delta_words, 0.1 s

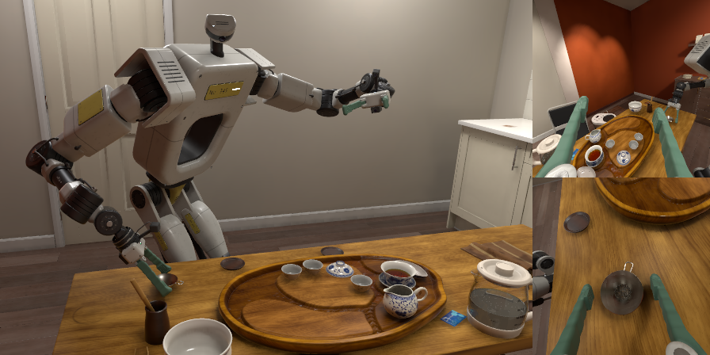R -288 680 1145, 57 81 13, 22 0 -98, 110. L 334 195 1454, -45 7 -89, -86 25 45, 124. Camera 711, 1 30 96, 100 -2 0

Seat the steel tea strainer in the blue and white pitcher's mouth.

R tipaway 0 close 40 L right 0
